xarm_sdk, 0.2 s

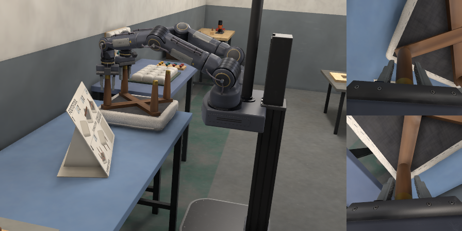R 666 -153 186, 1 0 -100, 50 87 1, 45. L 666 95 183, 0 0 -100, -93 -36 0, 45. Base. Camera -107 1960 734, 21 -92 -32, -97 -24 6
right.set_servo_cartesian([665.9, -153.2, 185.6, 179.7, 0.2, 150.1])
right.set_gripper_position(348)
left.set_servo_cartesian([665.6, 95.0, 183.3, 180.0, 0.1, -69.2])
left.set_gripper_position(347)
base.move(0.0, 0.0, 0.0)

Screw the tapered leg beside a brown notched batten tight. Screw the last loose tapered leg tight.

right.set_servo_cartesian([665.9, -153.8, 185.6, 179.7, 0.0, 154.7])
right.set_gripper_position(139)
left.set_servo_cartesian([664.8, 94.6, 183.4, 180.0, 0.2, -64.5])
left.set_gripper_position(147)
